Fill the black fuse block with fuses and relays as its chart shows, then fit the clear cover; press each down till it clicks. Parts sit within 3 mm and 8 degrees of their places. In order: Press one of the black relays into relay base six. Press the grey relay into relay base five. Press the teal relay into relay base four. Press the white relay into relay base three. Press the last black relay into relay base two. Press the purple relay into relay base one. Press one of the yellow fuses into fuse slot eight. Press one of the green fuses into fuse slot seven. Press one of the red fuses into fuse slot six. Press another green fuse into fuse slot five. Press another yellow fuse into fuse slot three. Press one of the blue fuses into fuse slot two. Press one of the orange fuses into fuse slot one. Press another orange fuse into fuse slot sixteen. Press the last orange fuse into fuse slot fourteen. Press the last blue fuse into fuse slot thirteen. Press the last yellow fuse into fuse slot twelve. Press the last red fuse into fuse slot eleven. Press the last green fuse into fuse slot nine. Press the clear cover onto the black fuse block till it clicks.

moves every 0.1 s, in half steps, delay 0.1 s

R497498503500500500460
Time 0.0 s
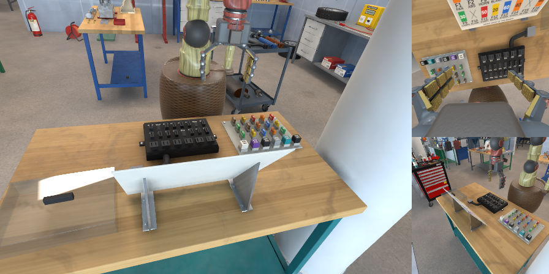C538 R525575425500600501401500486132e502459517

R505504504500500500460
R517514505500500500460
R533526508
R546538511498498499460
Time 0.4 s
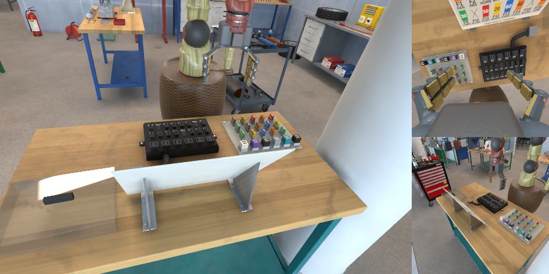C538 R529578425499600501401500486122e503459515

R559550515498496499460
R569560518498494499460
R576566516500494497460
R578568518500494497460
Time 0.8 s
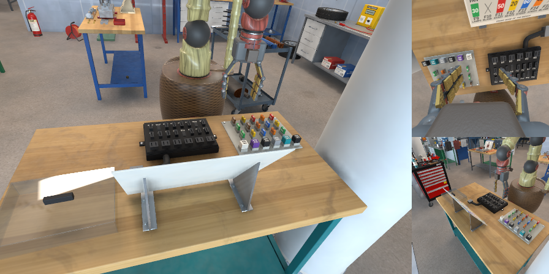C538 R544591429499600501401499483086e509462509

R579568516498492499460
R578568518498492499460
R578568518500494497468
R575570518498494496500
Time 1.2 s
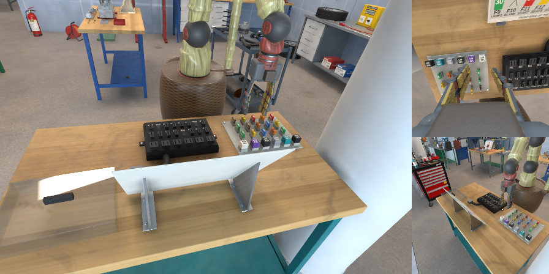C538 R561606432499600501402499478050e519468500

R571574517498494496500
R565578514500494497500
R555576511500494497500
R540570509
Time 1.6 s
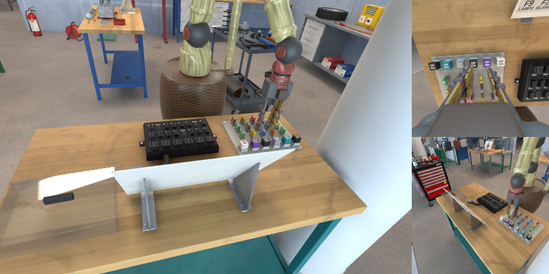C538 R575623435499600501403499474036e531476492

R523556507
R507540504
R502520501
R499506502
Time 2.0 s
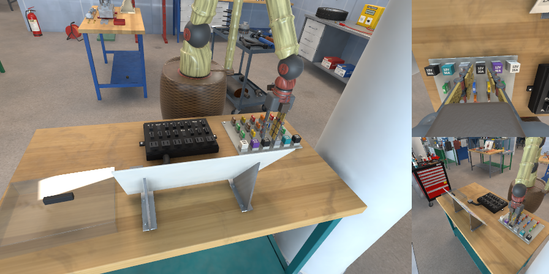C538 R578633436500600501404500473036e536481488

hold
hold
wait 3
R496494502
R495494503
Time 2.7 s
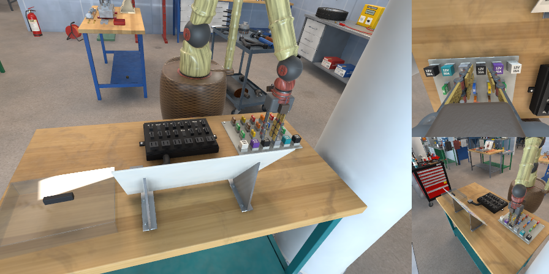C538 R578633436500600500404500473036e536481488

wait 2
R499496502
R499498502
R499510502
R499524502
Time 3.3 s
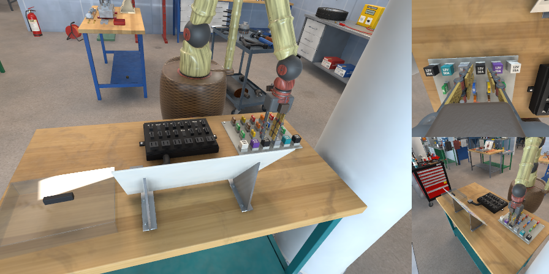C538 R578633436500600500404500473036e536481487

R499526502
R499518502
R499508502
hold
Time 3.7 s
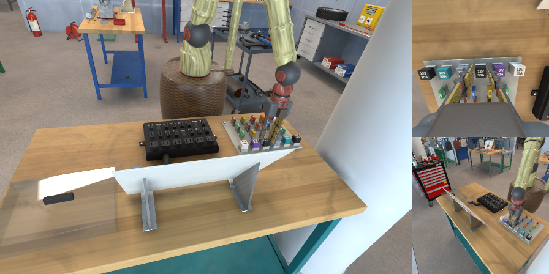C538 R578639436500600500404500473036e538484485

hold
R496496502499500502464
hold
hold
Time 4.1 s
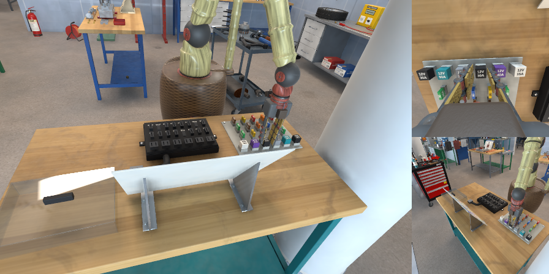C538 R578639436499600500404499474036e538484485

hold
hold
hold
hold
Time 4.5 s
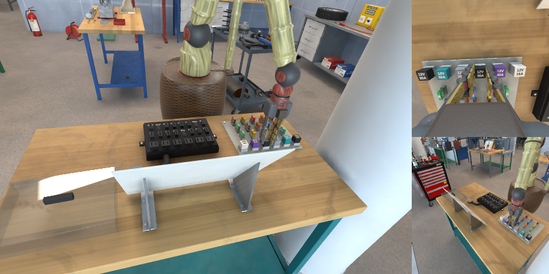C538 R578639436499600500404499474027e538484485

hold
hold
hold
R497494503
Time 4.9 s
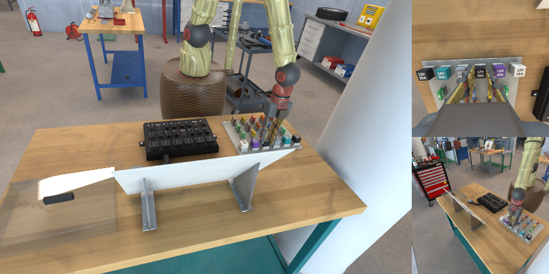C538 R578639436499600500404499473027e538484485

R497480503
R499460502
R496438502
R489426501
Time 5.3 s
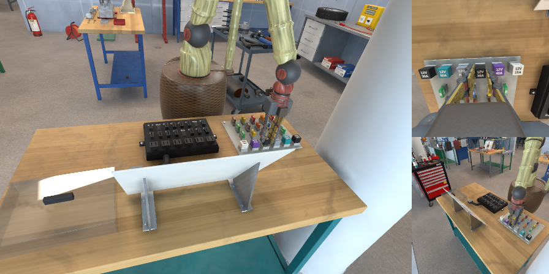C538 R578634436499600500404499473027e536480489

R463426494
R433438489
R407460482
R394480481
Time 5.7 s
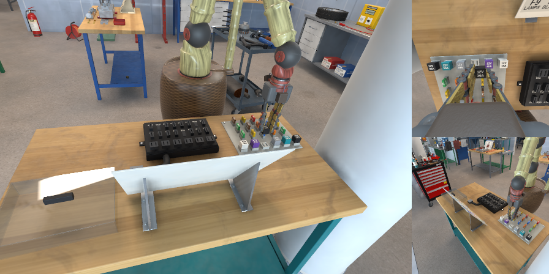C538 R568620434500600500404500473027e525473494

R390492480
R387496480
R387498480
R387498480
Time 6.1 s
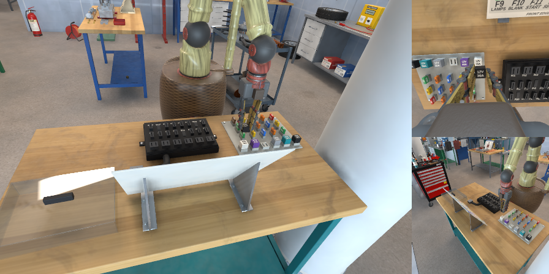C538 R545619429501600500404501473027e514471494

R385498482
R385500482
R387498480
R385498479
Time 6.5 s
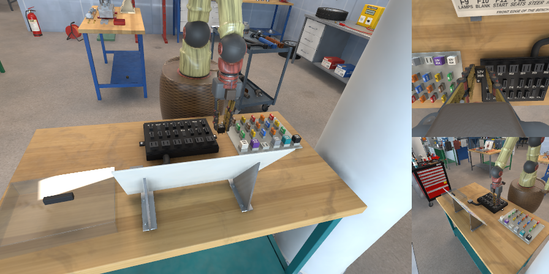C538 R522619425501600500404501473027e505470493

R385498479
R385498479
R387498480
R387498480
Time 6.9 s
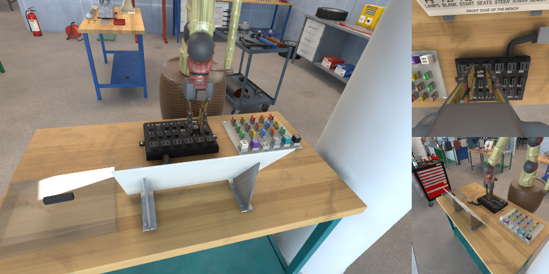C538 R498619420501600500404501473027e495471491

R387498480
R390500480
R401510482
R421520487
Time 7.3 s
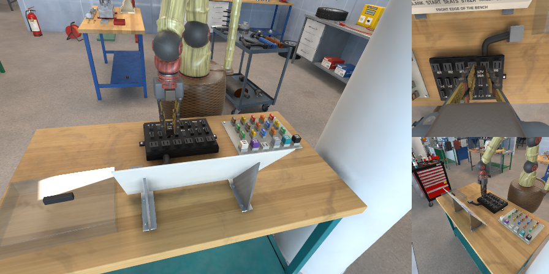C538 R475619415501600500404501473027e486473487

R451526492
R477528496
R493516499
R500504503
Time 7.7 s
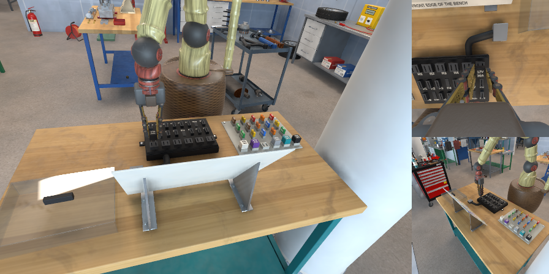C538 R466625413501600500404501473027e482477482

hold
hold
hold
hold
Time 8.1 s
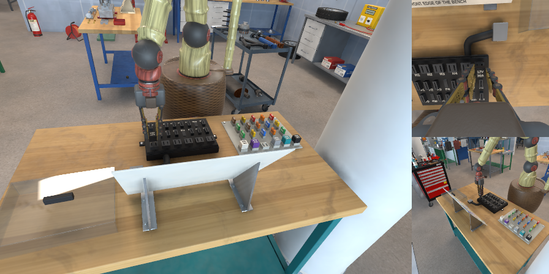C538 R466625414500600500404500473027e482477482

R503498500
R504498501
hold
hold
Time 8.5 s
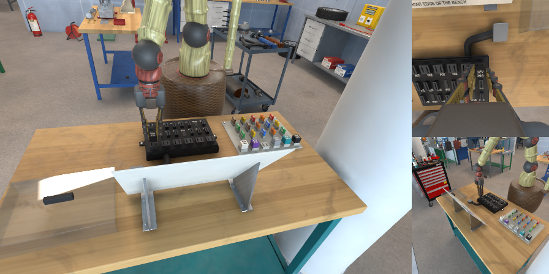C538 R466625413500600500404500473027e482477482

hold
R502502501
R503508500
R503510500
R503512500
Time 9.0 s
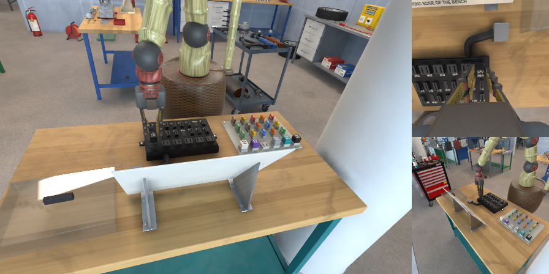C538 R466627413500600500404500473027e482478481

R502516501
R500520503
R500530503
R500534503
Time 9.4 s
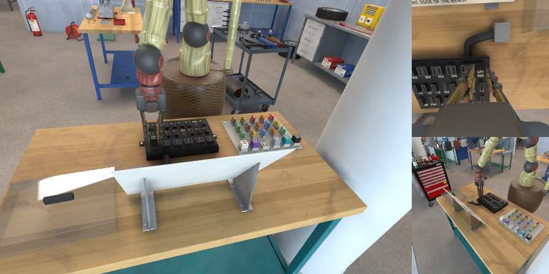C538 R466629413500600500404500473027e482479479

R502530504
R502522504
hold
hold
R500508503
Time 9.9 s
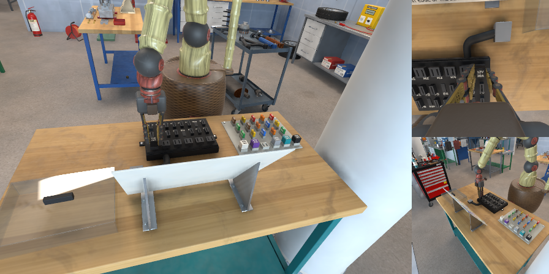C538 R466631413500600500404500473027e482480478

R502498501500500500510
R502494501500500500505
hold
hold
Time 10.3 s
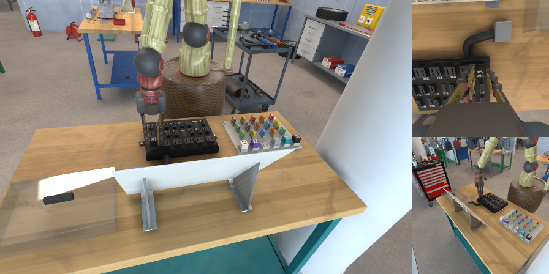C538 R467630413500600500404500473029e482479479

R500492506
R500478506
R506464505
R532460509500500500504
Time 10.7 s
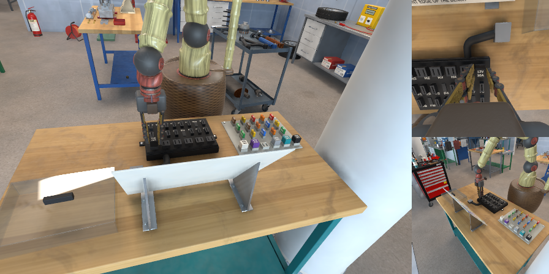C538 R467628413500600500404500473032e483477481

R563466516
R592480520
R608492523
R612498524
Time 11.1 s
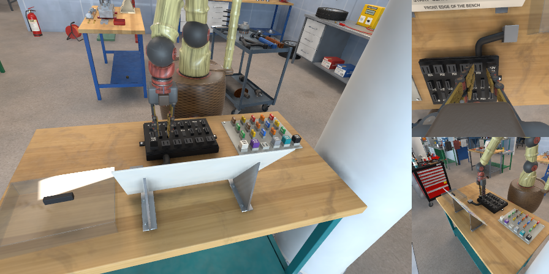C538 R481622416499600500404499474034e491473487

R612500524
R611500525
R611500525e547496501
R611500525
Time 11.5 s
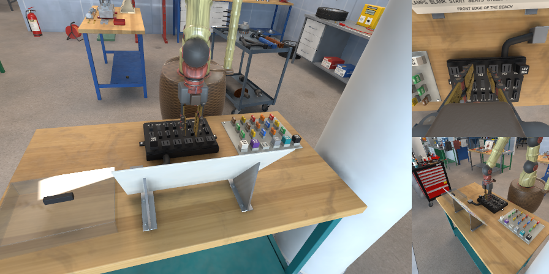C538 R505623421499600500404499474036e501472489

R612502524
R612502524
R612500524
R611500525
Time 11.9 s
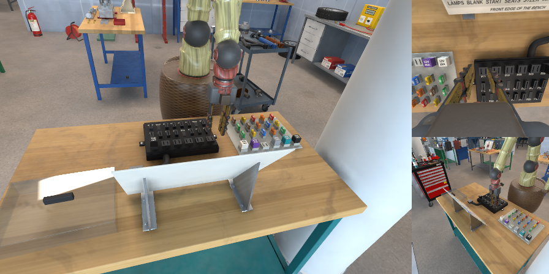C538 R529623426498600500404498473036e512472491

R611500525
R611500523
R611500523
R612500524
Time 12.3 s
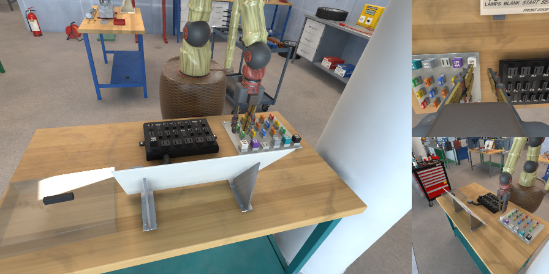C538 R553624431498600500404498473036e523474492

R612500524
R611502523
R606508524501500496500
R593520521
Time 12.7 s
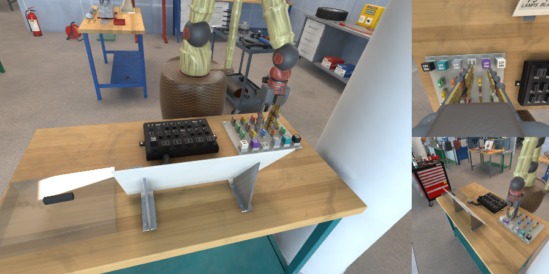C538 R576625436498600500404498473036e534478492

R573530517
R543534509
R517530505
R502516501
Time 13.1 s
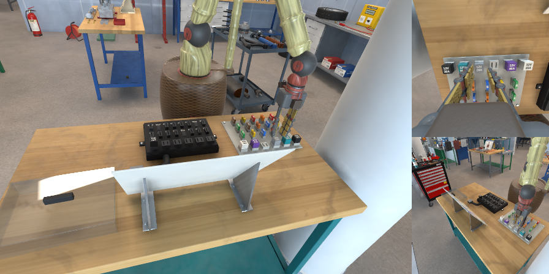C538 R590631439499600500404499474036e542483490

R499504502
hold
hold
hold
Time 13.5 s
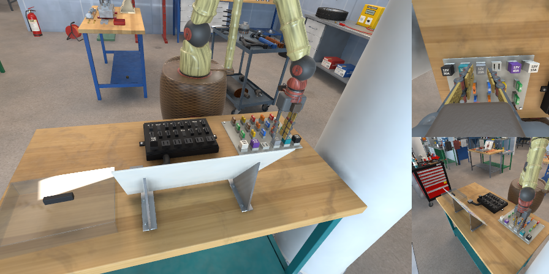C538 R590633439500600500404500473036e542483489

R497496500
R496496502
hold
R496496502
hold
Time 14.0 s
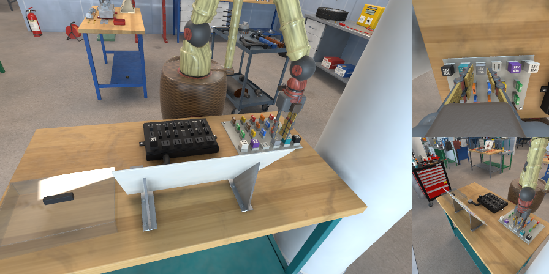C538 R590633439500600500404500473036e542483489

hold
R497510503
R497522503
R496526502
R497520500
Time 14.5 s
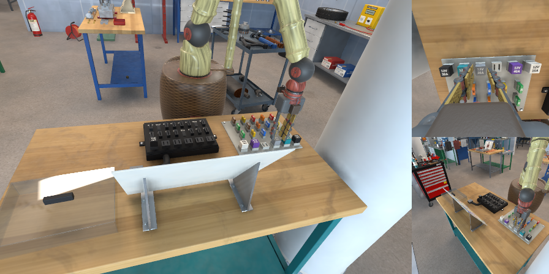C538 R590637439500600500404500473036e544486488

hold
R499500502
hold
R497496503500500500464
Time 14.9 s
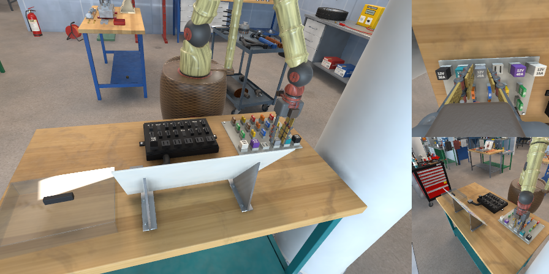C538 R590639439500600500404500473036e544486487

hold
hold
hold
hold
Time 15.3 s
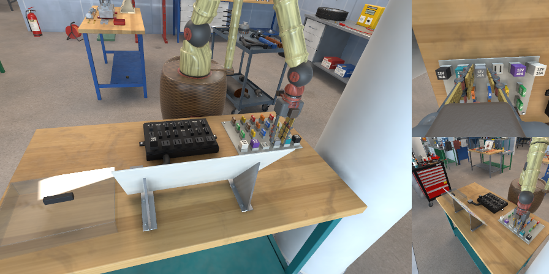C538 R590639439500600500404500473029e544486487

hold
hold
hold
R499494502
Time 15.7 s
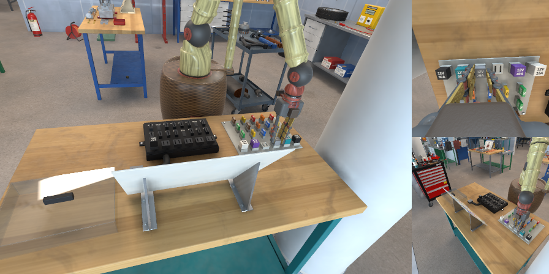C538 R590639439500600500404500473027e544486487

R499480502
R497460500
R494438500
R486424501
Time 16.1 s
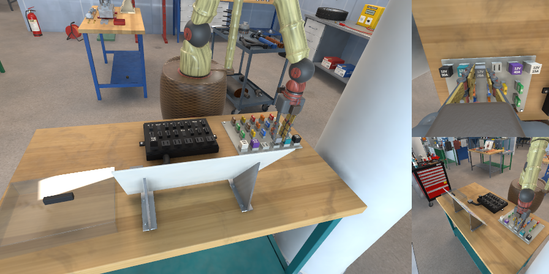C538 R590632439500600500404500473027e541483490

R461424495
R431438490
R405460483500500500500
R392480480
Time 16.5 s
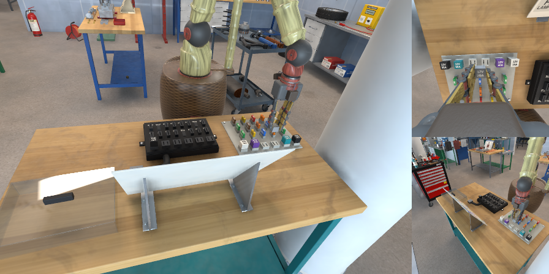C538 R577619437501600500404501473027e530474495

R388494479
R387498480
R387498480
R387498480
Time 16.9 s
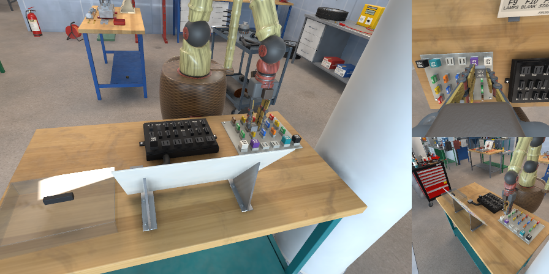C538 R554619432501600500404501473027e519471495

R384498481
R385498479
R385498479
R385498479499500504500
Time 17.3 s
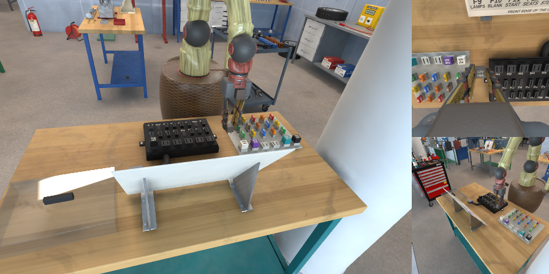C538 R530619427501600500404501473027e509470494

R385498479
R387498480
R387498480
R385498479
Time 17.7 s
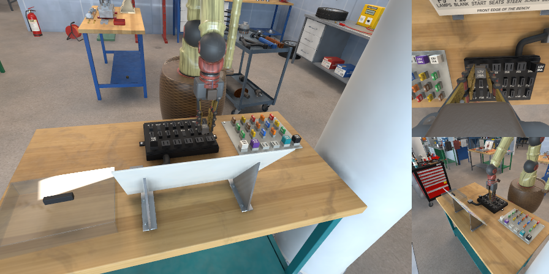C538 R507619422501600500404501473027e500470493

R385498479
R388500479
R401510482
R420520485
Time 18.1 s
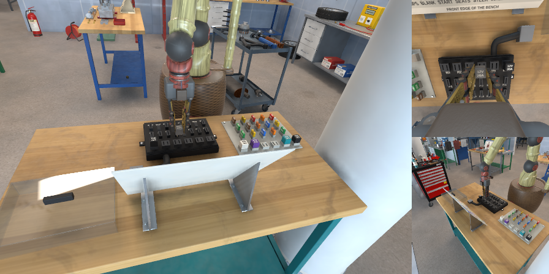C538 R484620418501600500404501473027e491472489

R450528490
R477526496
R493516502
R499504502
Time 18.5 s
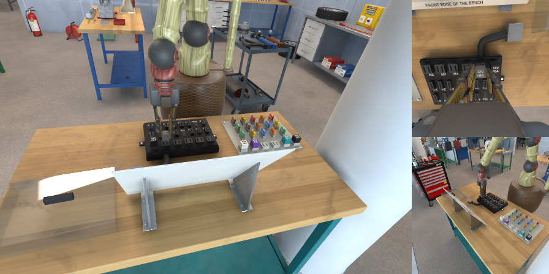C538 R477625416500600500404500473027e487475485

hold
hold
hold
hold
hold
